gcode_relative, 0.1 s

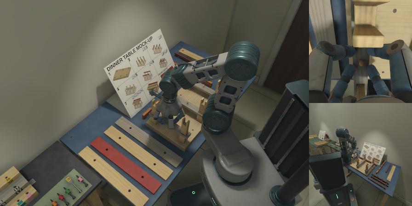R 231 -295 928, -2 0 -100, -98 18 2, 37, tips 0 -27 157, 30 0 158, 0 30 157, -28 0 156. Base. Camera 488 356 1881, -18 -62 -76, -96 28 0

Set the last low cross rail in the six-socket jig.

G91 G1 X-0.4 Y-0.5 Z-1.1 A0.0 B0.0 C0.0 S22.5
